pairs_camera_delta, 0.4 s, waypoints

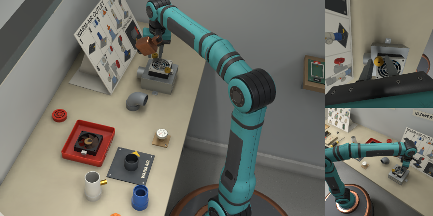R -31 -224 1918, -9 69 71, 99 1 11, 33. Camera 1326, 8 -70 -71

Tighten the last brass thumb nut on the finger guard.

position x=+0 y=+0 z=+0 rotation rx=-2.4 ry=+20.9 rz=+20.9 grip=-33
